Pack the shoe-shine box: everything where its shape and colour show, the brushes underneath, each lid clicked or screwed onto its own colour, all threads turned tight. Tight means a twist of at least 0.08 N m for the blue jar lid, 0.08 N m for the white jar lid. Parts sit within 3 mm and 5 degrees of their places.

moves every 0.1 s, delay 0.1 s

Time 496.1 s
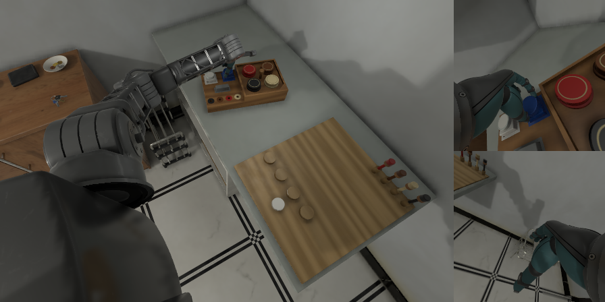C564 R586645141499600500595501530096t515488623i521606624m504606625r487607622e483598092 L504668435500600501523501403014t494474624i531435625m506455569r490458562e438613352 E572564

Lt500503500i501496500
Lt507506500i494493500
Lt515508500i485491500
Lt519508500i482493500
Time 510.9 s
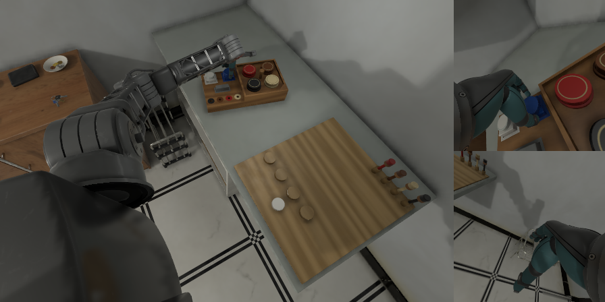C564 R586645141499600500595501530096t515488623i521606624m504606625r487607622e483598092 L504668435500600501522501403033t514486624i516421625m506456574r490459566e438613352 E572564

hold
hold
L500499500
L501488499
L502475497500501500500
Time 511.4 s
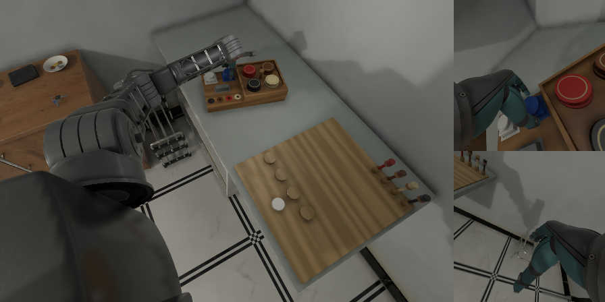C564 R586645141499600500595501530096t515488623i521606624m504606625r487607622e483598092 L504668435500600501522501403038t515490625i515417625m506456574r490459566e438613352 E572564

L512469489500507500500
L522472478500513500500
L530483469500516500500
L534493465500518500500
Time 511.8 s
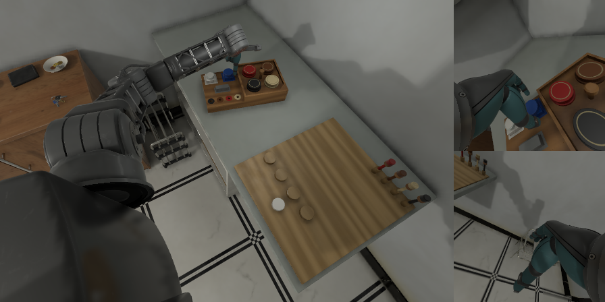C564 R586645141499600500595501530096t515488623i521606624m504606625r487607622e483598092 L511656428500600501510501400038t515490625i515417625m506456574r490459566e436611353 E572564

L535499464499519500500e500500500
L534500464499520500500e501499501
L532499465500519500500e501500500
L531499464500519500500
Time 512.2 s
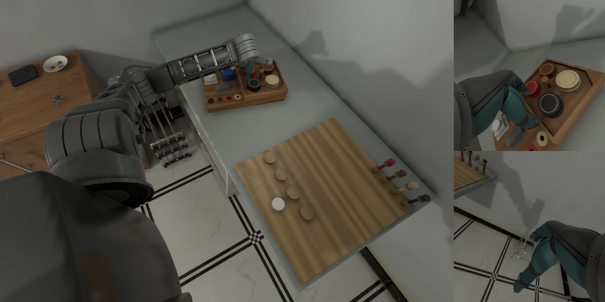C564 R586645141499600500595501530096t515488623i521606624m504606625r487607622e483598092 L525655413500600501481501402038t515490625i515417625m506456574r490459566e435611353 E572564

L529500463499519500500
L526500462499519499500
L524500462500519499500
L523500462500519500500
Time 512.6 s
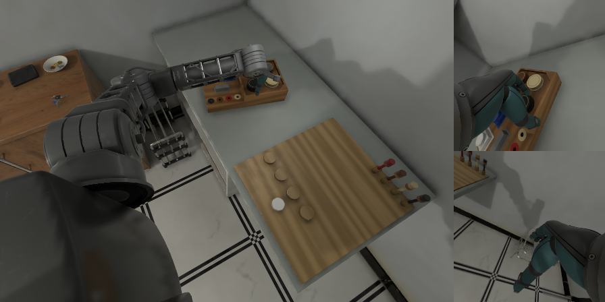C564 R586645141499600500595501530096t515488623i521606624m504606625r487607622e483598092 L537655397500600501455501411038t515490625i515417625m506456574r490459566e437612353 E572564

L521500461500519500500
L520500461499520500500
L517500460499520500500e502498502
L516499459500519500500e502498502
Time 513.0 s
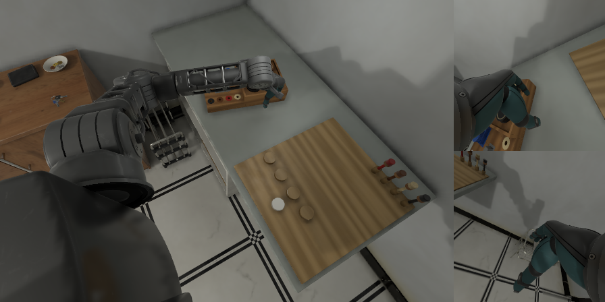C564 R586645141499600500595501530096t515488623i521606624m504606625r487607622e483598092 L546655380500600500431500428038t515490625i515417625m506456574r490459566e438613352 E572564

L514500459500519500500e502499501
L512500459499519499500
L510500458499519500500
L508500457500519500500
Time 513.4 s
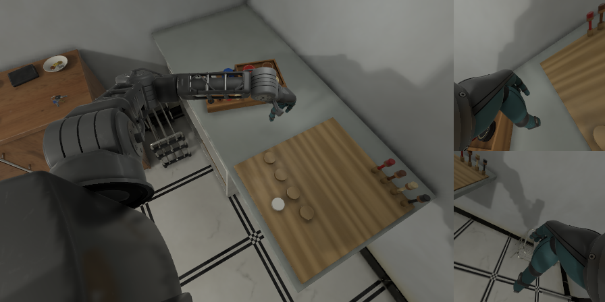C564 R586645141499600500595501530096t515488623i521606624m504606625r487607622e483598092 L552655362500600500414500450038t515490625i515417625m506456574r490459566e439612353 E572564

L507500457500519500500
L505500456499519500500
L503500456499519500500
L502500455500519500500
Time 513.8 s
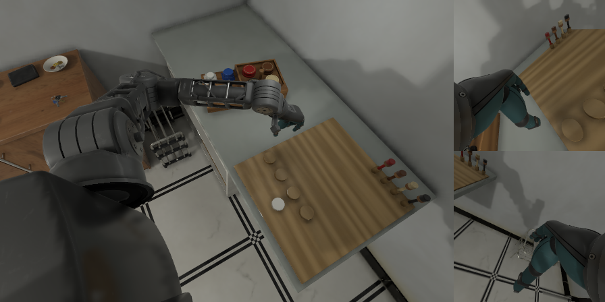C564 R586645141499600500595501530096t515488623i521606624m504606625r487607622e483598092 L554655344500600500403500476038t515490625i515417625m506456574r490459566e441613353 E572564

L500499455500519500500
L498499454499519500500
L496500454499519500500
L494500453500519500500
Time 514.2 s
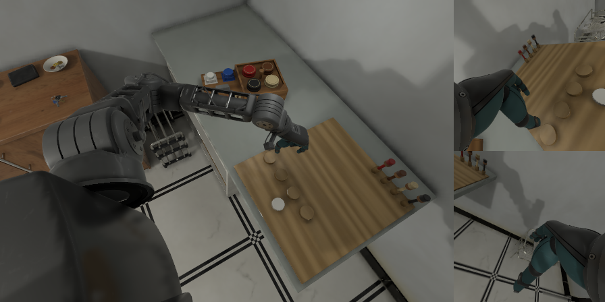C564 R586645141499600500595501530096t515488623i521606624m504606625r487607622e483598092 L554655324500600500400500504038t515490625i515417625m506456574r490459566e443614352 E572564

L492501453500520500500
L491503452499520500500
L490509452499519500500
L490515453500518500500
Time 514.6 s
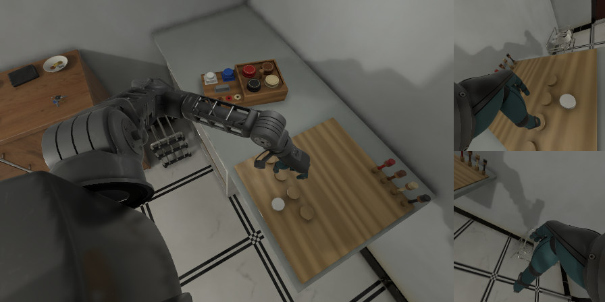C564 R586645141499600500595501530096t515488623i521606624m504606625r487607622e483598092 L550656304500600500406500533038t515490625i515417625m506456574r490459566e446617351 E572564

L491525460500516500500
L493535470499512500500
L496535483499507500500
L498528493
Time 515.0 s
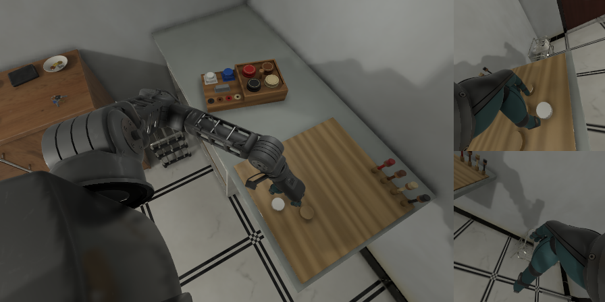C564 R586645141499600500595501530096t515488623i521606624m504606625r487607622e483598092 L547668288500600500415500552038t515490625i515417625m506456574r490459566e448623346 E572564

L500516499
hold
hold
hold
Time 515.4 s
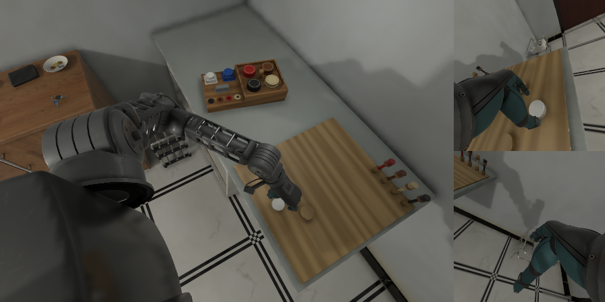C564 R586645141499600500595501530096t515488623i521606624m504606625r487607622e483598092 L547674287500600500415500553038t515490625i515417625m506456574r490459566e448625344 E572564

hold
L500508500500500501500t500499500i500501500
L499516500
L499518500500500501500
L499514500
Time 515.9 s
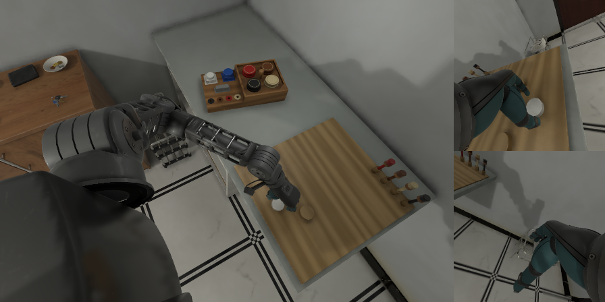C564 R586645141499600500595501530096t515488623i521606624m504606625r487607622e483598092 L546678287499600500415500553037t515489625i515418625m506456574r490459566e448626343 E572564

L500508500
hold
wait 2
Lt500496500i500505500
hold
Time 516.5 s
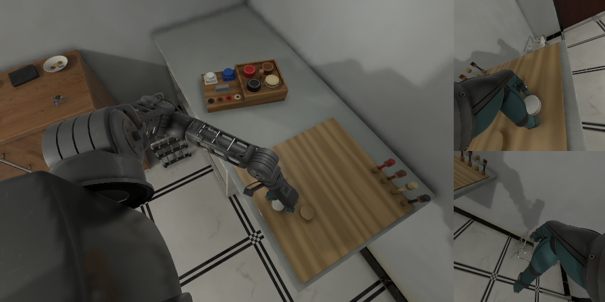C564 R586645141499600500595501530096t515488623i521606624m504606625r487607622e483598092 L546681287499600500415499553037t515489625i515418625m506456574r490459566e447627343 E572564

Li500505500
Lt500496500i500505500
Li500505500
Lt500496500i500505500
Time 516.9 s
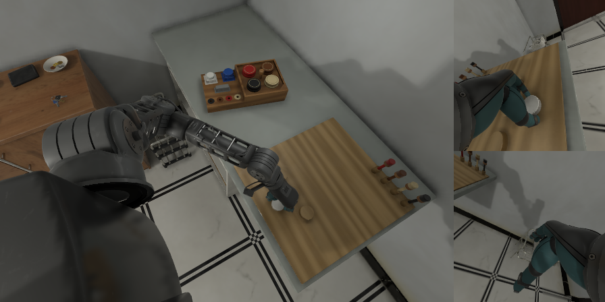C564 R586645141499600500595501530096t515488623i521606624m504606625r487607622e483598092 L546681287499600500415499553029t515484625i515425625m506456574r490459566e447627343 E572564

Lt500495500i500505500
Lt500497499i500503499
Lt501489498i501510498m500500498r500500498
Lt501482496i502517496m500500497r500500497
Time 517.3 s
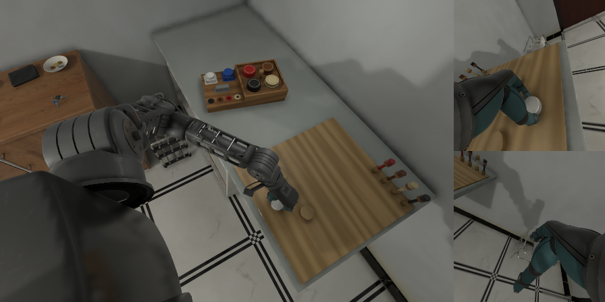C564 R586645141499600500595501530096t515488623i521606624m504606625r487607622e483598092 L546681287499600500415499553026t515483625i515427625m506456574r490459566e447627343 E572564

L500493501t501480496i502519496
L500480502500499500500t501479496i502520495m500500497r500500497
L502467507500496500500i503520495m500500497r500500497
L503458514500492500500m500500497
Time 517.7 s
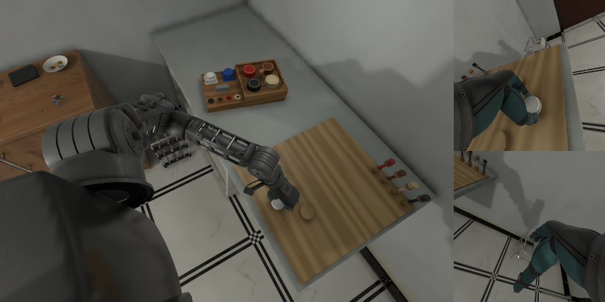C564 R586645141499600500595501530096t515488623i521606624m504606625r487607622e483598092 L546677288499600500415499552024t515481624i515428625m506456571r490459563e448626344 E572564

L504458523500488500500m500500497r500500497
L505465530501484500500
L506475533501482501500m500500497r500499497
L506483534500481501500
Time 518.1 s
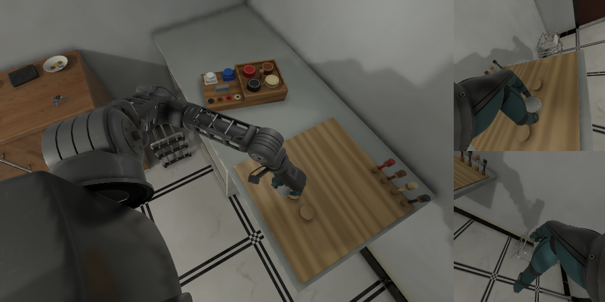C564 R586645141499600500595501530096t515488623i521606624m504606625r487607622e483598092 L548659298499600500406499534024t515481624i516428625m507456567r490459559e447620349 E572564

L507489534500481500500m500500497r500499498
L506493535500481500500
L506497534500481500500m500499498r500499498
L507499534501481500500
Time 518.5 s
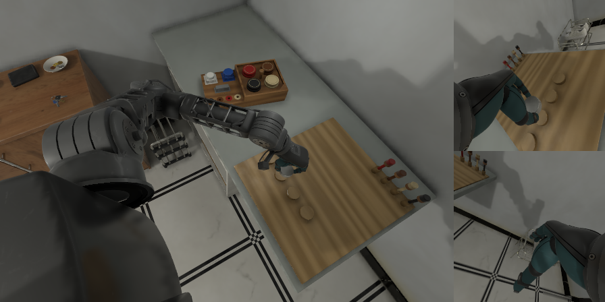C564 R586645141499600500595501530096t515488623i521606624m504606625r487607622e483598092 L551655311499600499400499510024t515481624i516428625m507456564r490458557e445618350 E572564

L506499534501481500500
L504500534501481500500
L502500534501481500500
L501500533500481500500
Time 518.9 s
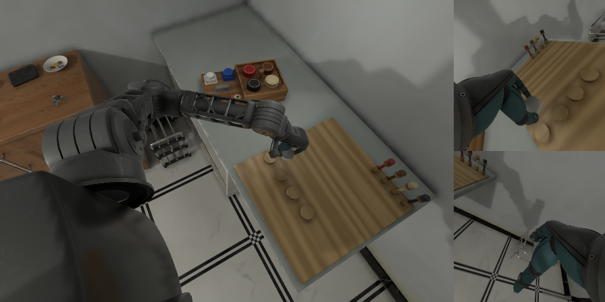C564 R586645141499600500595501530096t515488623i521606624m504606625r487607622e483598092 L553654326499600500402499481024t515481624i516428625m507455563r490457556e444618350 E572564

L501500533500482500500
L499500534501482500500
L497500534501481500500
L496500534501481500500t503480496m500500499
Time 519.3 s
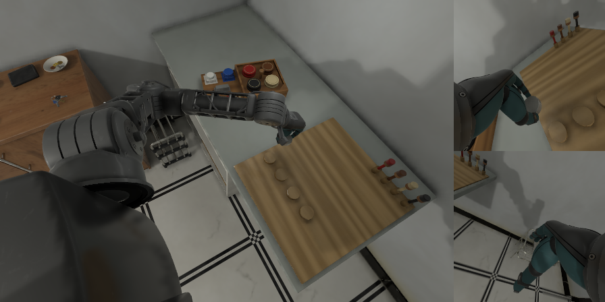C564 R586645141499600500595501530096t515488623i521606624m504606625r487607622e483598092 L553654342499600500412499452024t515481624i516428625m507455563r490457556e443619349 E572564

L495501533500481500500
L494501533500481500500
L493500533501481500500
L492500533501481500500
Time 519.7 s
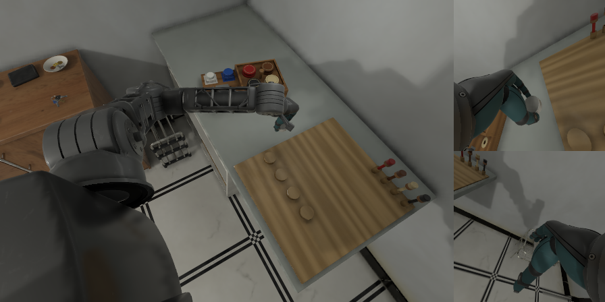C564 R586645141499600500595501530096t515488623i521606624m504606625r487607622e483598092 L551655355499600499427499432024t516481625i516428625m507455562r490457556e443620348 E572564

L491500533500481500500
L489500532500481500500
L487500533501481500500
L485500533501481500500
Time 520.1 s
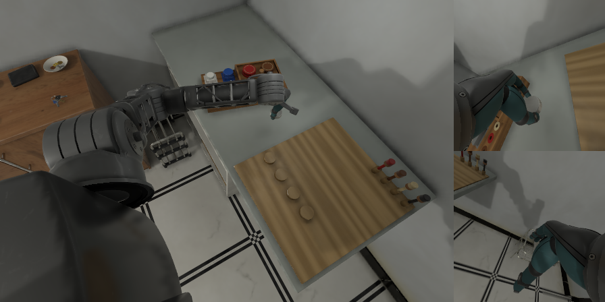C564 R586645141499600500595501530096t515488623i521606624m504606625r487607622e483598092 L547654369500600499449499414024t516481625i516428625m507455562r490457556e444621348 E572564

L483500532501481500500
L481500532500481500500
L479500532500482500500
L477500532500482500500
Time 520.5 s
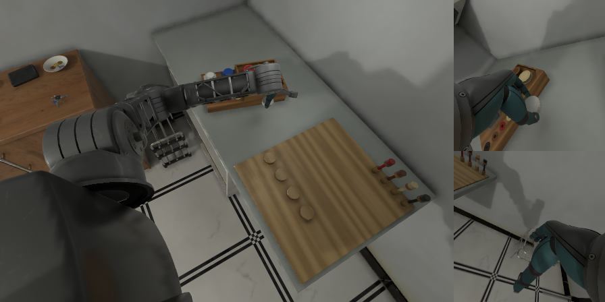C564 R586645141499600500595501530096t515488623i521606624m504606625r487607622e483598092 L539654385500600500478500402024t516481625i516428625m507455562r490457556e444621347 E572564

L475500532500481501500e497497503
L473500532501481501500e497496503
L471500533501481500500t500480495e495497502
L468500532500481500500
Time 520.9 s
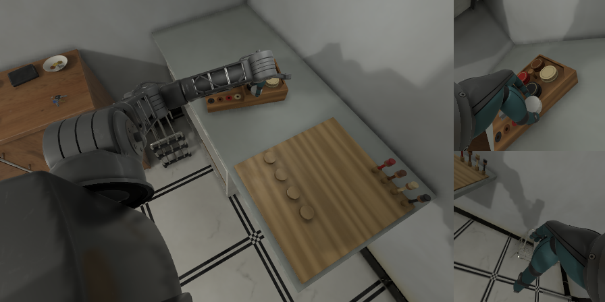C564 R586645141499600500595501530096t515488623i521606624m504606625r487607622e483598092 L530654397500600500503500400024t516481625i516428625m507455562r490457556e443620348 E572564

L464501531500481500500
L461500531500481500500
L457500530500481500500
L454500529501482501500
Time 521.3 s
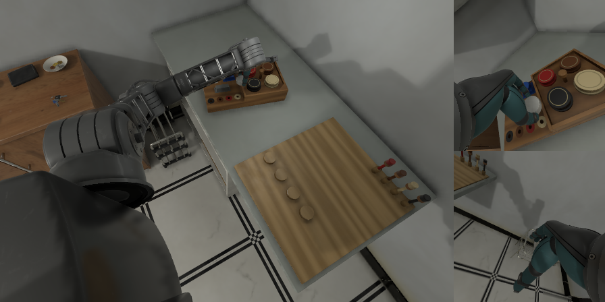C564 R586645141499600500595501530096t515488623i521606624m504606625r487607622e483598092 L515654410501600500531499405024t515481624i516428625m507455562r490457556e440619348 E572564

L453501528501483501500e487495500
L453500527500483500500e488495500
L454503526500484500500e491496500
L457508525500485500500e493498500
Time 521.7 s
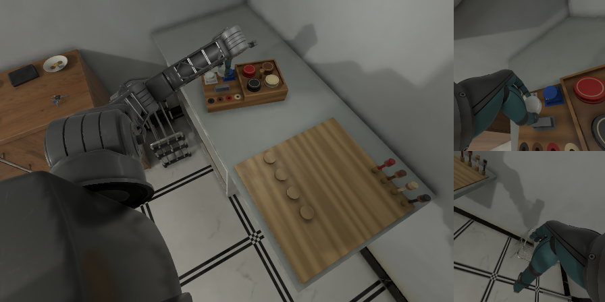C564 R586645141499600500595501530096t515488623i521606624m504606625r487607622e483598092 L495654423501600500554500416024t515481624i516428625m507455562r490457556e435618348 E572564

L467514519500488501500
L482518510501493501500
L494516503501497500500
L499509500
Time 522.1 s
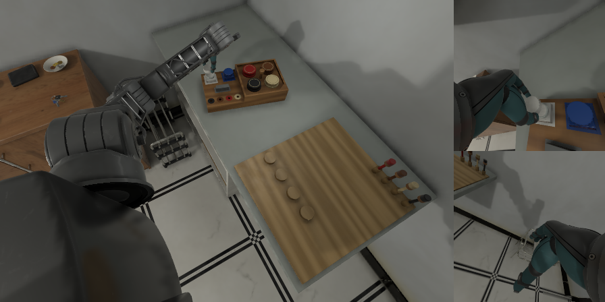C564 R586645141499600500595501530096t515488623i521606624m504606625r487607622e483598092 L481659431500600500568500427024t515481624i516428625m507455562r490457556e433618347 E572564

hold
hold
hold
L505505500
